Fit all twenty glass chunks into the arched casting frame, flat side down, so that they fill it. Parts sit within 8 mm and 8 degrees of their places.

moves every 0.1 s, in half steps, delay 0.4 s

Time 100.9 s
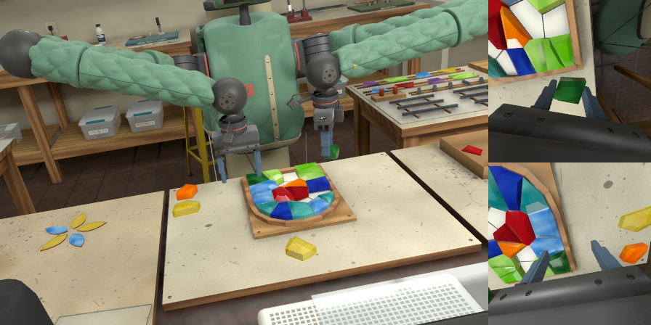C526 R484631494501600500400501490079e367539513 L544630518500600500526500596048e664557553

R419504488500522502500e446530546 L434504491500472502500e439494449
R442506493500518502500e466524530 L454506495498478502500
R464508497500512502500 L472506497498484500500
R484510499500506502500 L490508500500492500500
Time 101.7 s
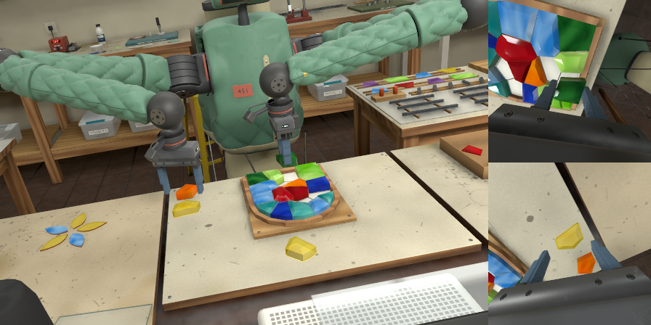C526 R449634488500600500402500520079e337550537 L516631513501600500487500599048e638548530

hold
hold
hold
R504498501 L504498503
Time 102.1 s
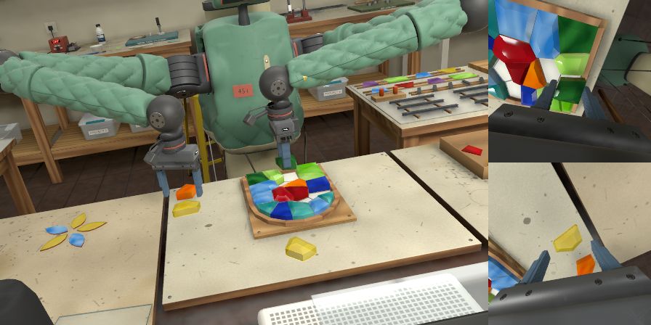C526 R449635488500600500402500521079e336551537 L516633513501600500487500599048e637549529

R506496501 L505498503
R505496503 L505498503
hold
R502498502
hold
L502498502
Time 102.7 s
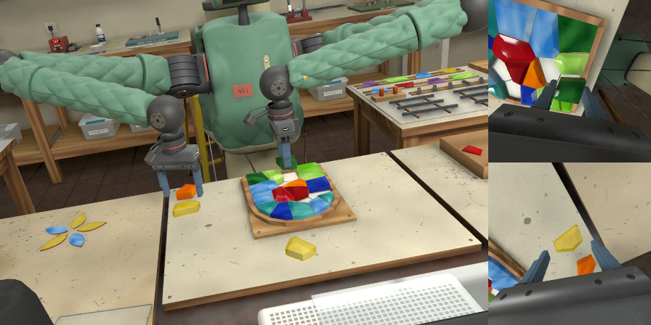C526 R449635488500600500402500521079e337550536 L516633513501600500487500599048e637549529

L499506504500502502500
R502496502500500498500 L499514506
L499518506
R502500502 L499516504
R502508502 L502512502
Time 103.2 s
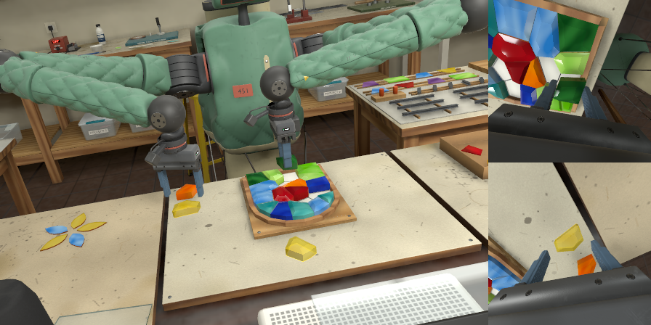C526 R449636488500600500402500521079e337550536 L516633513501600500487500599048e638550529

R502518502 L502506500
R502524502 L502502498
R500524502 L502500498500498500500
R500518502 L502506500
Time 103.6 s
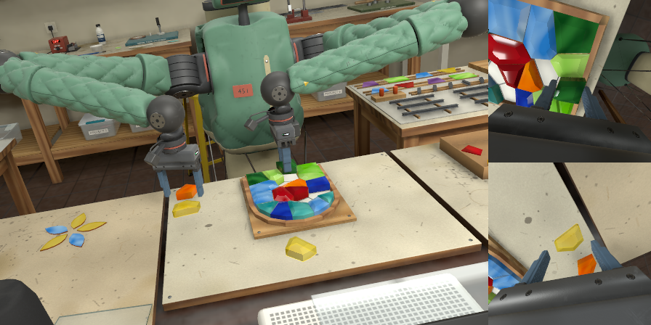C526 R449636488501600500402501521079e336551537 L516637514500600500488500599048e637552528

R502512502e502520488 L502512500
R504506503e500526488 L502510500
R502504502500500500460e500526490 L502506502500500500510
R502500502500500500460 L502502502
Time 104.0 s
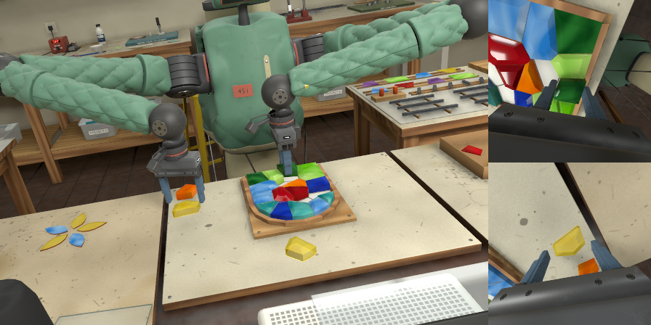C526 R449641488500600500402500521079e337553535 L516638513500600500487500599048e637553528

R502500502500500502460 L502500502
R502498500498500502460
R502498500500500500490
R502498502500500500490
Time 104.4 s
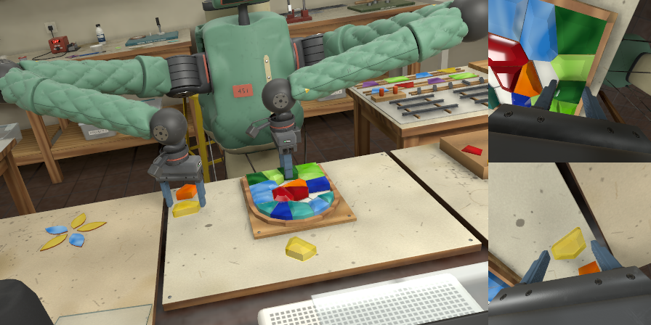C526 R449643488501600500402501521079e336557535 L516641513500600500487500599048e637555527

R502498502500500500490
hold
hold
hold
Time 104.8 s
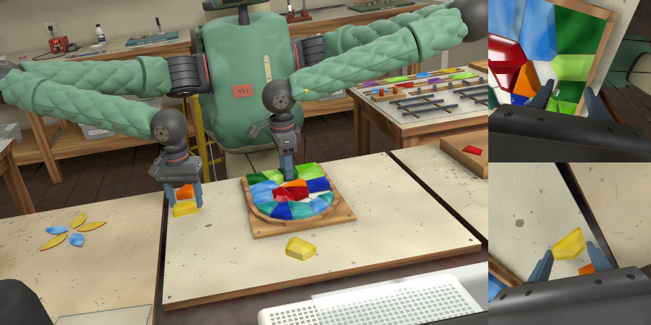C526 R449644488500600500402500521062e336558534 L516641513500600500487500599058e637555527

R502476502 L502476502498500502500
R503454505498500502500 L500454500498498502500e502480509
R514444521498496502500 L501454486498490500500e499478506
R528446542500494502500 L500464467500480500518e494486501
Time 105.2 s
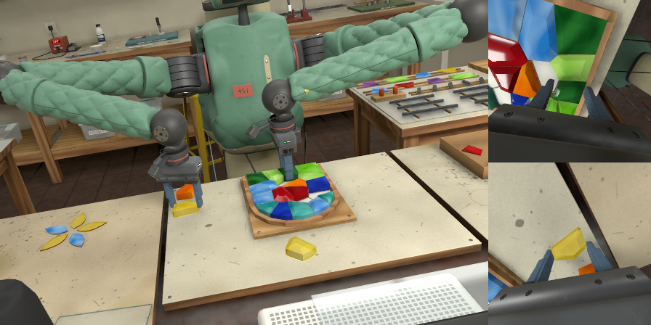C526 R449644488500600500402500521062e336558534 L516641513500600501487499599058e637555527

R547454562500490500500 L501478441500470500500e491498494
R565464574500488500500 L503486423500466500500e486502489
R577474574500488500500 L504492409500464500500e481506484
R588480570502490500500e570458443 L503492403500464500500e477506481
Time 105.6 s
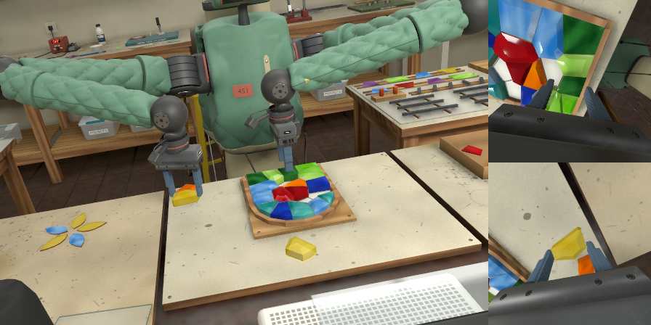C526 R451635491500600499402500519062e336555536 L516634511500600499482501598058e638551529

R595486557502490500500e584460435 L501492400498464500500e474506477
R597492544500488498500e595464431 L501492400498464500500e470510476
R601496524500488498500e602472428 L501496400498464500500e469512473
R602498508500488498500e606482429 L501498402498464500500e464514475
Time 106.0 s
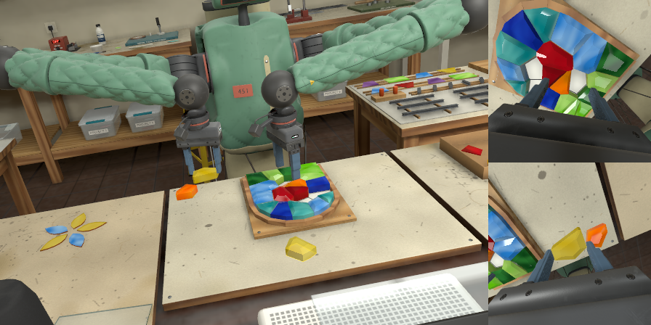C526 R465629506499600499401500511062e343548530 L516631493500600500458500591076e635549528

R607502493500488500500e614488431 L501500400498464500500e461514472
R606502478500490500500e612496437 L501500400498466502500e459516469
R602504467500490498500e603504443 L501500400498466502500e455518469
R591506463498490498500 L501502402498464500500e453520468
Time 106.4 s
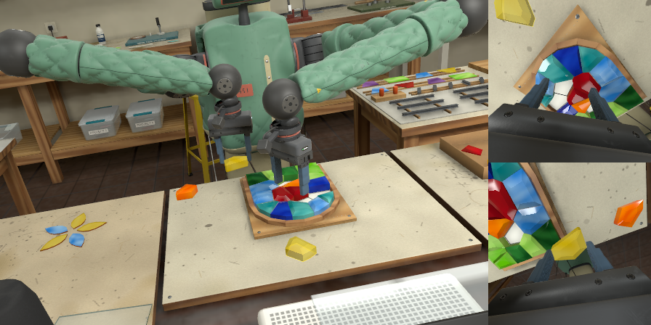C526 R486628513500600500400500503062e363538517 L516631471500600500435500576076e630550523

R567506468498492500500 L499504410498464500500e449522468
R543506476498494500500 L499506424498468500500e453522470
R521508488 L499506445498474500500
R507512497 L499506465498482500500
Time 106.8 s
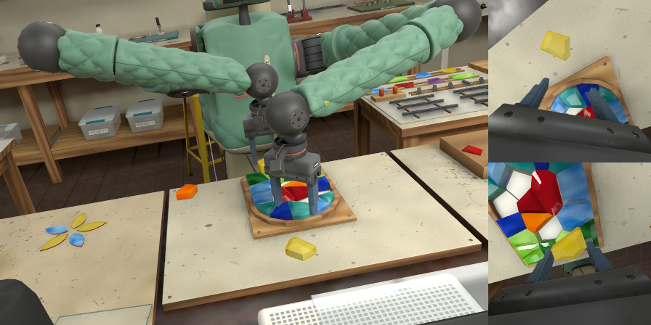C526 R508629508500600500400500494062e386535504 L517631449500600500417500556076e622551518

L501508486
R500500502 L500510498500498500500
hold
L500500502
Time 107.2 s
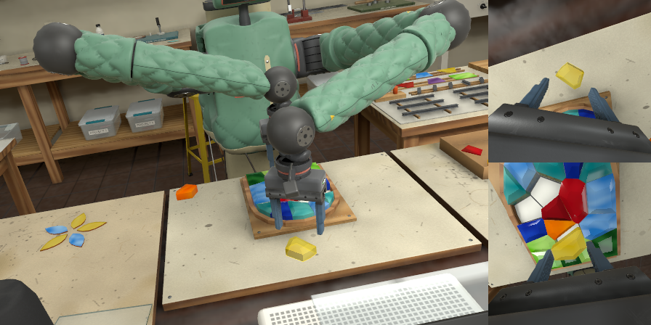C526 R516631503500600499400500491062e397536499 L517633434500600500407500537076e614554513

hold
hold
hold
hold
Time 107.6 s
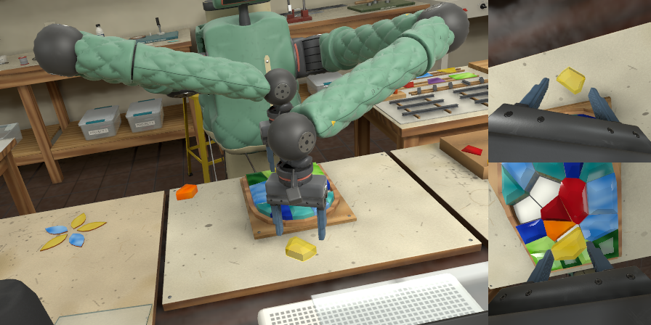C526 R516632503500600499400500491062e397537499 L517635433500600500406500535076e612555512

R500496502 L499498504
hold
L500496502
hold
L500496502
R500498502 L500498502
R500508502502498500500 L500506502
R502516502 L502516502
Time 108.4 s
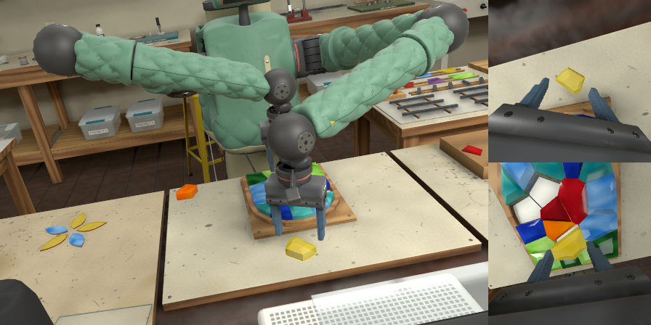C526 R516632503500600499400500491062e397537499 L517635433500600500406500535076e612555512

R502518502 L502524500500500502500
R502514502 L502524500e492522490
R502508502 L500520502
R500504502 L499512504
R500502502 L501508504
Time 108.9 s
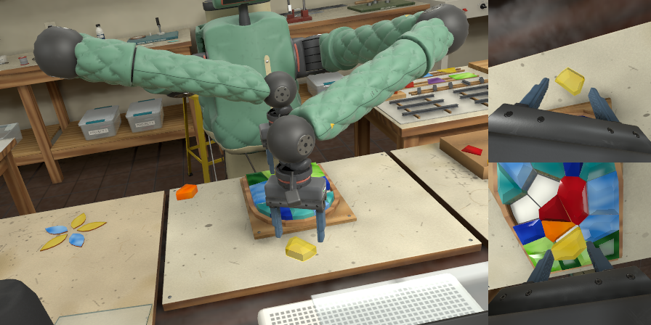C526 R516635503500600500400500490062e397539498 L516637433500600500406500535076e612557512

R500504502500500500510 L502504502500500500460
L500502502500500500460
R500500502 L500500502500500500460
L500498502500500500460
